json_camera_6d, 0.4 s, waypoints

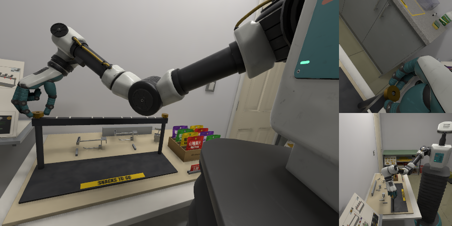R -400 -5 474, -15 96 24, -62 10 -78, 26, tips 15 28 125, 24 69 126, 6 69 125, -10 40 66, -22 39 59. Base. Camera 1230, 14 -96 -24
{"arm": {"position": [-0.400, -0.005, 0.474], "rotation": [0.769, 0.268, -0.581, -0.621, 0.097, -0.778], "gripper": 0.026, "thumb": [0.015, 0.028, 0.125], "index": [0.024, 0.069, 0.126], "middle": [0.006, 0.069, 0.125], "ring": [-0.010, 0.040, 0.066], "little": [-0.022, 0.039, 0.059]}, "base": [0.000, 0.000, 0.000]}

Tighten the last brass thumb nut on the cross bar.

{"arm": {"position": [-0.398, -0.004, 0.474], "rotation": [0.073, 0.259, -0.963, -0.987, -0.122, -0.108], "gripper": 0.006, "thumb": [0.018, 0.050, 0.117], "index": [0.022, 0.054, 0.122], "middle": [0.006, 0.056, 0.121], "ring": [-0.010, 0.040, 0.061], "little": [-0.020, 0.039, 0.055]}, "base": [0.000, 0.000, 0.000]}
